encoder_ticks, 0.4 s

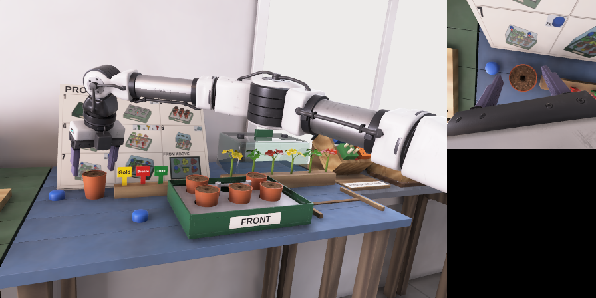R joints -26 97 -95 48 -94 77 -138, 744 562 75, 28 18 -94, 54 -84 0, 76. Torso joints 569. Base. Camera -7 375 301, 96 -17 -21, -16 -98 8
1754,3157,964,2594,980,2921,477,76,569,0,0,2048

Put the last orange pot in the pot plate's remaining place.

1760,3140,955,2608,971,2903,488,36,569,0,0,2048
